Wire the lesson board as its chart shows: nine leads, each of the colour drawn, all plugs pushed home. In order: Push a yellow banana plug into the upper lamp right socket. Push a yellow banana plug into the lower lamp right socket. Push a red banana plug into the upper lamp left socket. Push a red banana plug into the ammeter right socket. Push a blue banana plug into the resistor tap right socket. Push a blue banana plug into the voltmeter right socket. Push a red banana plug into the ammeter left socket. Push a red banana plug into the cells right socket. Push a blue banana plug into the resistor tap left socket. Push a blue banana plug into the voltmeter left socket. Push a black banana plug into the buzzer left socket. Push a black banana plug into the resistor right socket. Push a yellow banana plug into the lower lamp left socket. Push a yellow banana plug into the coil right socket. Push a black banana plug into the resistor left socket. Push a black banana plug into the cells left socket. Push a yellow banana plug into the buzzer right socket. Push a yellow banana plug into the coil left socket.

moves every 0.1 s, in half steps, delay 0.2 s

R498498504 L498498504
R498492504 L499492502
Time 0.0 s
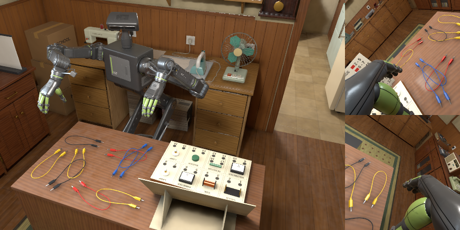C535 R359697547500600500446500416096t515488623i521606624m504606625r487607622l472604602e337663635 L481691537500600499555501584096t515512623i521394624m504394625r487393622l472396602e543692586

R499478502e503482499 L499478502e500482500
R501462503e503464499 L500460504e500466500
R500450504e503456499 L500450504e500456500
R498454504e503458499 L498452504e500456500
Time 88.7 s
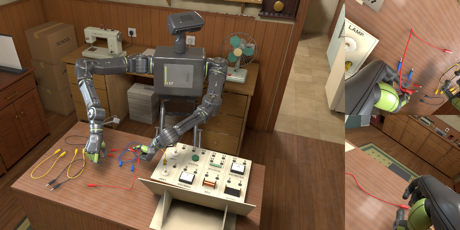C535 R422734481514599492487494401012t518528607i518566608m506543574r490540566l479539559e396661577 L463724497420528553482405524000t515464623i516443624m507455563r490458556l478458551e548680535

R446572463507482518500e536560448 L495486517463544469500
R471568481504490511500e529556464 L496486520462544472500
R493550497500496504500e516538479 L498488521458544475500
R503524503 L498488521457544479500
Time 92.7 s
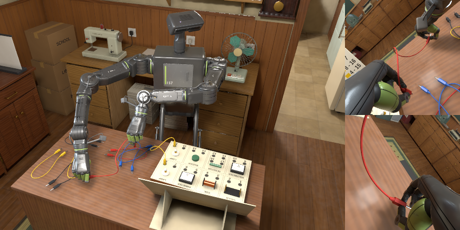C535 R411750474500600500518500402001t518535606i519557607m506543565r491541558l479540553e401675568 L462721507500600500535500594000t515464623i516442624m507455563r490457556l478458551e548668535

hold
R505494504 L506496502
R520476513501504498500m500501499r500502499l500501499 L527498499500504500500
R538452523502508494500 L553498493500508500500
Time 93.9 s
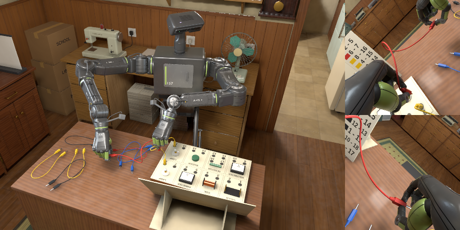C535 R441730493518598505495506400002t518535606i519557607m506545562r490543556l478542551e395660579 L497722501499600501552500586000t515464623i516442624m507455563r490457556l478458551e590669534

R602500566504522480500 L546548494
R597494562504520480500 L518556499500502500500e513526506
R578490551503518484500 L504552502
R556492537500514489500 L501540503
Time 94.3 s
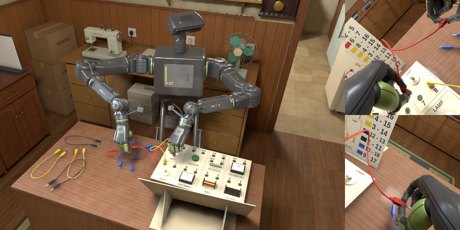C535 R464730507532595503479510403002t518535606i519557607m506545562r490543556l478542551e396661576 L510731499498600502558500582000t515464623i516442624m507455563r490457556l478458551e600675537

R532496521501506494500 L501522503
R514496508
hold
hold
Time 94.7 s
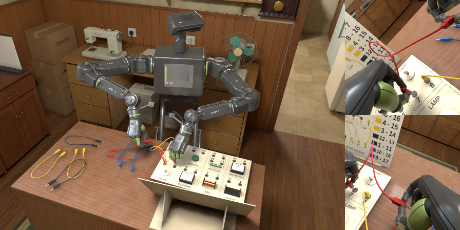C535 R475729514539592500472512405001t518535606i519557607m506545562r490543556l478542551e398662574 L511738499498600502558500582000t515464623i516442624m507455563r490457556l478458551e599678537

hold
hold
hold
R499500502
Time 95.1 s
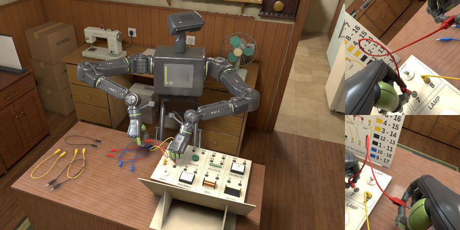C535 R475728514539592501472513405001t518535606i519557607m506545562r490543556l478542551e398661574 L510738499498600502558500582000t515464623i516442624m507455563r490457556l478458551e599678537

hold
hold
hold
hold
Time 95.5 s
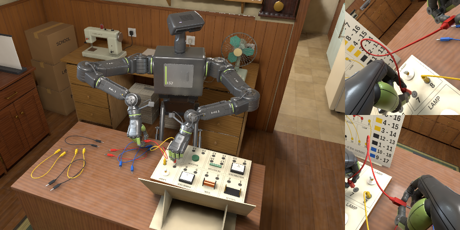C535 R474729514539592501472513405001t518535606i519557607m506545562r490543556l478542551e397662574 L510738499498600502558500582000t515464623i516442624m507455563r490457556l478458551e599678537

hold
L500504500504500502500
L500508500509500504500
L500508500
L502504501
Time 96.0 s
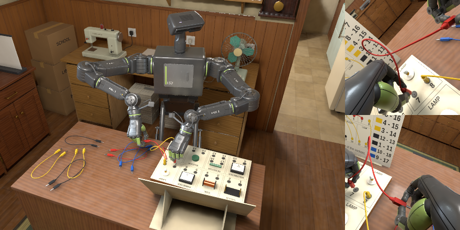C535 R474729514539592501472513405001t518535606i519557607m506545562r490543556l478542551e397662574 L510739498498600504558498582000t515464623i516442624m507455563r490457556l478458551e599679537

L502504501
L503504499
L503504499
L503504499
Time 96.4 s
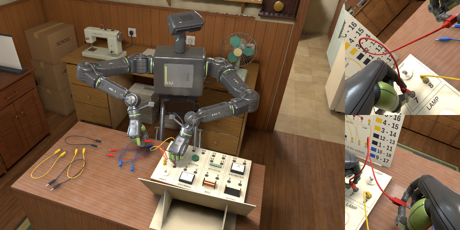C535 R474729514539592501472513405001t518535606i519557607m506545562r490543556l478542551e397662574 L510740498497600506558497582000t515464623i516442624m507455563r490457556l478458551e599680537

L502506501
L501508503
hold
hold
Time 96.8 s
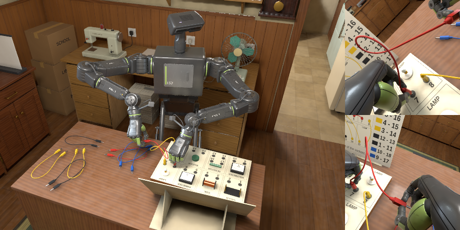C535 R474729514539592501472513405001t518535606i519557607m506545562r490543556l478542551e397662574 L510742498497600506558497582000t515464623i516442624m507455563r490457556l478458551e599681537

hold
L502508501t503480492
L501514503
L501518503
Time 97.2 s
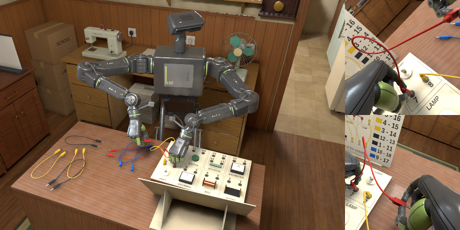C535 R474729514539592501472513405001t518535606i519557607m506545562r490543556l478542551e397662574 L510742498497600506558497582000t515464623i516442624m507455563r490457556l478458551e599681537

L501518503
L503518503
L503522503
L505526504
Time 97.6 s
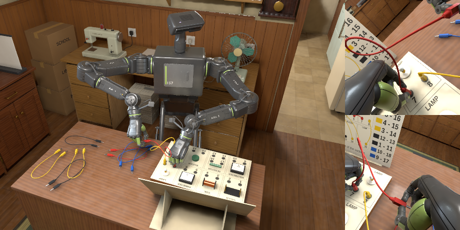C535 R474729514539592501472513405001t518535606i519557607m506545562r490543556l478542551e397662574 L510744498496600505558498582000t516463623i516442624m507455563r490457556l478458551e599682537

L505530504
Lt502481493i504520492
hold
hold
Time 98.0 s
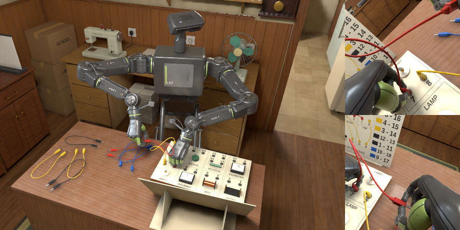C535 R475729514539592501472513405001t518535606i519557607m506545562r490543556l478542551e398662574 L510746498496600505558498582000t516464623i516443624m507455563r490457556l478458551e599684537

L501514503
Li495509495
Lt504482493i496507496
Li497508496
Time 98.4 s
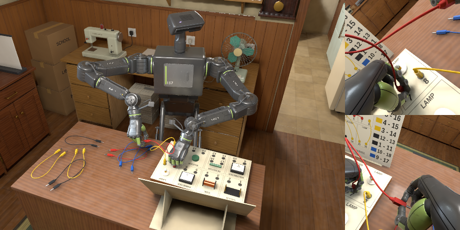C535 R474729514539592501472513405001t518535606i519557607m506545562r490543556l478542551e397662574 L510748499497600506558497581000t513460622i523454621m507455562r490457556l478458551e598685537

L507500490i500510495
L510496487
L510492487t507487496i501504498m500500502r500501501l501501501
L510490487t505500500i498492502m500502507r500502504l501502505
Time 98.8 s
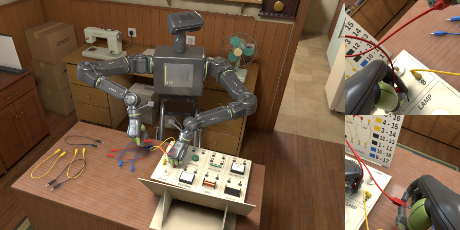C535 R474729514540592501472513405001t518535606i519557607m506545562r490543556l478542551e397662574 L509748500496600506558497581000t510460622i518454621m507455562r490457556l478458551e598685537

Lt505509502i497483504m500501507r500501506l500501505e501488498
Lt504511502i497481505m500500507r500501504l500501504
Li496480505m499499508
L512492488i495479504m499499508r500500502l500500502
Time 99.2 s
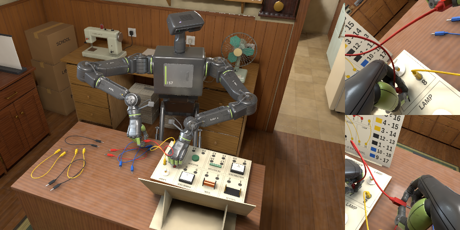C535 R474729514539592501472513405001t518535606i519557607m506545562r490543556l478542551e397662574 L509748500496600507558497581000t514465623i518449622m507457568r490459561l478460556e598683537

L505470498i498494500m500500503r500500502l500500502
L502438501i500502499r500500502
L499412502503492497500m500501498r500500502
L499402502511482496500m500500499l501500501e487442490
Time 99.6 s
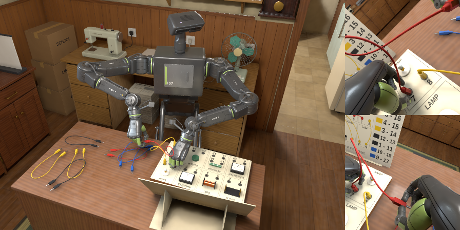C535 R475729513539592501473513405001t518535606i519557607m506545562r490543556l478542551e397662574 L511743497497600506558497582014t515472624i514430626m506456576r490459564l478460558e599680537

Re503494497 L493426501520468494500i500501500m500500499e466450487
L488460503531452489500i500501500r500501501l501501501e446470483
L484478506535442489500e435478485
L483482508536440492500e440484487
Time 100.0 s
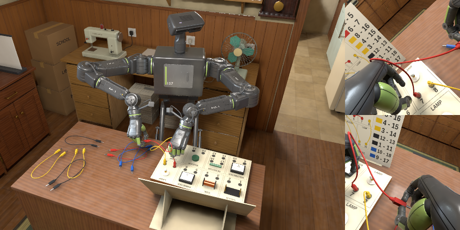C535 R474729514539592501472512405001t518535606i519557607m506545562r490543556l478542551e398660574 L510727498498599517541485590012t515472624i515434625m506456574r490459565l479460559e593670534

L484482513537442496500e449494491
R504492502 L484476511536442503500e455490493
L488486512537442505500e469504495
L487480514535442509500
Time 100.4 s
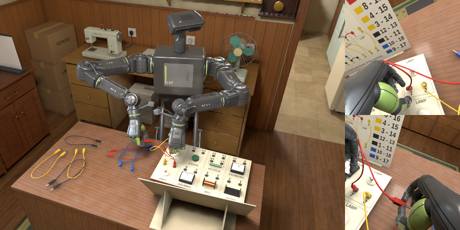C535 R474729514539592501472513405001t518535606i519557607m506545562r490543556l478542551e398661574 L505722501489590541498458591012t515472624i515434625m506456574r490460566l479461560e582667532

L487480514534442513500
L488488517534444517500
L488482517530442522500
L488482517526442525500e535518504
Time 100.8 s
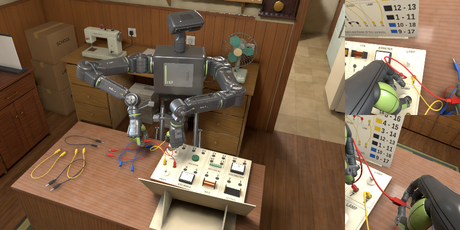C535 R474729514539592501472513405001t518535606i519557607m506545562r490543556l478542551e398660574 L501718504460575553466434567012t515472624i515434625m506456574r490460566l479461560e581670532

L490482518525442528500
L489484519524442530500
L488488519520446528500
L487498516516454524500
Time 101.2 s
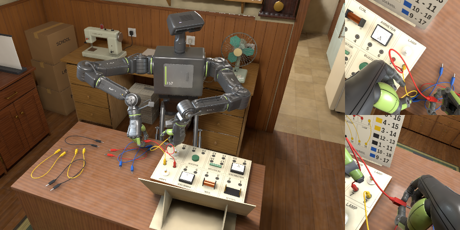C535 R474729514539592501472513405001t518535606i519557607m506545562r490543556l478542551e398661574 L497714507426553541459416535012t515472624i515434625m506456574r490460566l479461560e590675534

L484516513510472517500
L483534510503488508500
L489526506501496503500
L497508503
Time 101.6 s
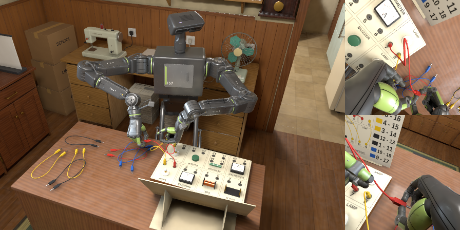C535 R475729514539592501472513405001t518535606i519557607m506545562r490543556l478542551e398661574 L492715509410537522466407515012t515472624i515434625m506456574r490460566l479461560e595682536

hold
hold
L483506508498500499500
L465514515
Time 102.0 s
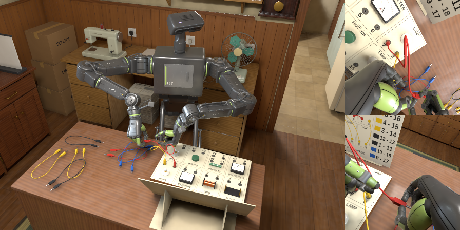C535 R474729514539592501472513405001t518535606i519557607m506545562r490543556l478542551e398661574 L491718509409536521466407514012t515472624i515434625m506456574r490460566l479461560e595682536

L456518516e465502491
L455516513
L465512511
L476510509
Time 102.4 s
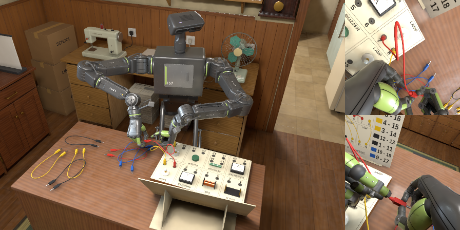C535 R474729514539592501472513405001t518535606i519557607m506545562r490543556l478542551e398661574 L483721512409537521466407515012t515472624i515434625m506456574r490460566l479461560e587683534

L489504504
hold
hold
Lt500495500i500504500
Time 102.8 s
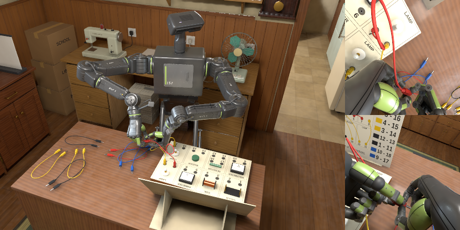C535 R474729514539592501472513405001t518535606i519557607m506545562r490543556l478542551e398661574 L478723513409537521466407515012t515472624i515434625m506456574r490460566l479461560e584684533

hold
Lt500495500i500504500
Lt500495500i500504500
Lt500495500i501504500
Lt500495500i501505500
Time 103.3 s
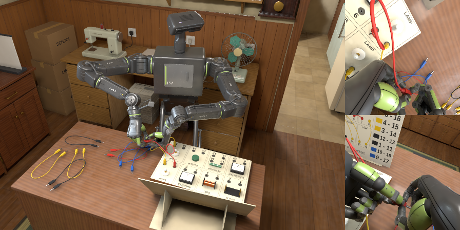C535 R474729514539592501473513405001t518535606i519557607m506545562r490543556l478542551e398661574 L478723513409537521466407515004t515467625i515438625m506456574r490460566l479461560e584684533

Lt500498499i500501499
Lt501490497i501509497m500500499r500500499l500499499
Rt502511493i502491496 Lt502482493i503517493m500500497r500500497l500500497
Lt503477490i504522491
Li504521491m500500497r500500497l501500497
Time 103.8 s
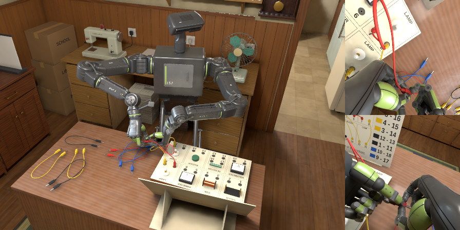C535 R474729514539592501472513405001t518535606i519557607m506545562r490543556l478542551e398661574 L478723513409537521466407515000t515464625i516441625m506456574r490460565l479461559e584684533

Lt502478491m500500497r500500497
Lm500500497r500500497l501499498
Lm500500497r500500497l500500498
hold
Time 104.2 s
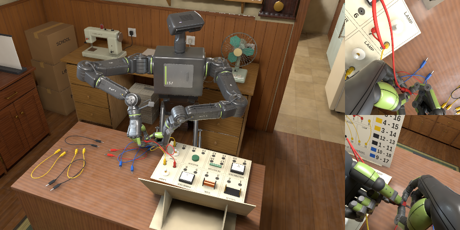C535 R474729514539592501472513405001t519535605i520557607m506545562r490543556l478542551e398661574 L478723513409537521466407515000t515463624i516442625m506456570r490460561l479461556e584684533

Lm500500497r500499497l500500498
hold
Lm500500497l500499498
hold
Rt500508496i500492497 Lm500499498r500499499l500499499
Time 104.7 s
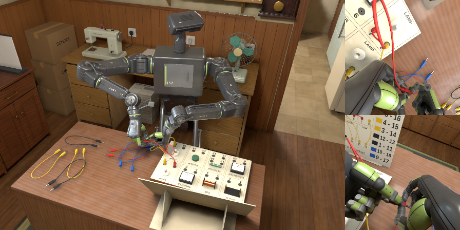C535 R474729514539592501472513405001t519535605i520557607m506545562r490543556l478542551e398661574 L479723513409537521466407515000t515463624i516442625m507456565r490459557l479460552e584684533

Rt500503499i500497499
Rt500499500i500501500
Rt500497500i500503500 Lr499499499l500499499
Rt500495500i500505500
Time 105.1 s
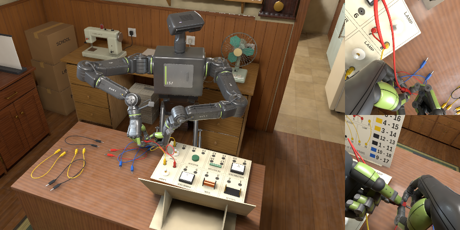C535 R474729514539592501472513405003t519534606i519558608m506545562r490543556l478542551e398661574 L479723513409537521466407515000t515463624i516442625m507455563r490459557l478459551e584684533

Rt499493501i499508500m500499505r500498504l501498503
Rt499496500i499506500m500498507r500499503l501497504
Rt499499500i499503500m500499508r500498506l500499503
Rm500500506r500499504l500499502
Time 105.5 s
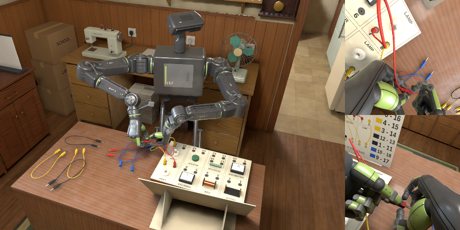C535 R474729514539592501472513405013t518527607i518566607m506544567r490542559l479540553e398661574 L479723513409537521466407515000t515463624i516442625m507455563r490458556l478458551e584684533

Rm500500504r500500504l500500502
R497498503m500500503r500500502
R475496507r500500502l500500502
R455494509500496500500r500500502 L504496502
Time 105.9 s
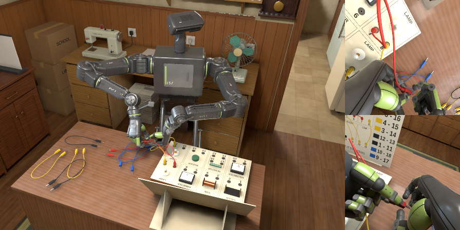C535 R474729514539592501472513405012t517528607i518566607m506543573r490541563l478540556e397661574 L479723513409537521466407515000t515463624i516442625m507455563r490458556l478458551e584684533

R454500502500478504500r500500502l500500502 L521490496499504497500
R465506489499458508500 L539484491496510494500
R482512481497444512500r500499501 L541486485492524488500
R493512475494436513500l501500501 L537492481489538480500t504479491r500499500
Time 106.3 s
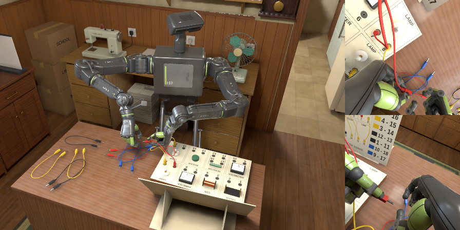C535 R464729514536593507488512401012t517528607i518566607m506543574r490541566l478540558e392662582 L483722512411539523464408517000t515463624i516442625m507455563r490458556l478458551e587683534

R497508472493434512500e514490478 L532494481485548474500
R496504474491434511500e512508477 L532494481482552470500
R494500478491432511500l500499501e510530476 L534492482480554472500
R495500481489430510500 L536490483477556473500
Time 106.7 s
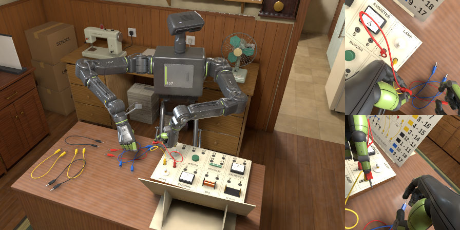C535 R463732508522596516535508407012t517528607i518566607m506543574r490540566l479540559e395662578 L491722508432558545457419540000t516463624i516442625m507455563r490457556l478458551e581676532

R496500479488430508500 L538492484474556475500t502478491
R497502477486430507500 L538492484470556478500
R497508477487430505500 L537494485469556482500e502472501
R496514479485430504500 L537496485467556486500e516474503
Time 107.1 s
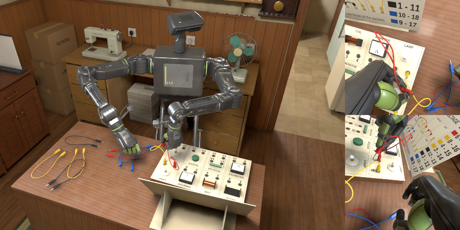C535 R460732502507599515577505436012t517528607i518566607m506543574r490540566l479539560e398669572 L500721504467578554467437571000t515463624i516442625m507455563r490457556l478458551e577670532

R494526480484430502500 L539498486465554489500e531482505
R494538480485430500500 L540498489464554493500e539486506
R493546482487436499500 L542498490465556496500
R494546484489444500500e551534459 L542496490465556500500
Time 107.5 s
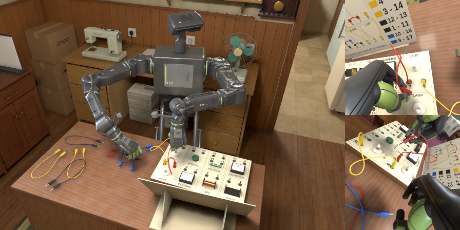C535 R459739497500600506599501484012t517528607i518566607m506543574r490540566l479539560e406677563 L509722500495592539497461592000t515463624i516442625m507455563r490457556l478458551e583665533

R498548490492464499500e541526470 L542498490465556505500
R500550496496484500500 L543502491466554509500
R500532500 L541514492469550511500
L535528494474544509500
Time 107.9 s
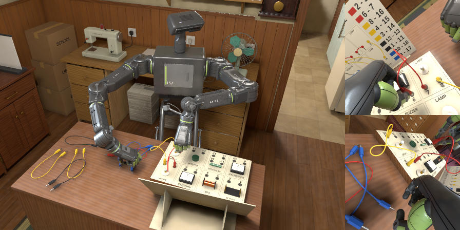C535 R458750494500600501599500512012t517528607i518566607m506543574r490540566l479539560e414683557 L518722496504599513538487591000t515463624i516442625m507455563r490457556l478458551e599665537

L521546496484528506500
L509562500494510504500
L502560501
L500544500
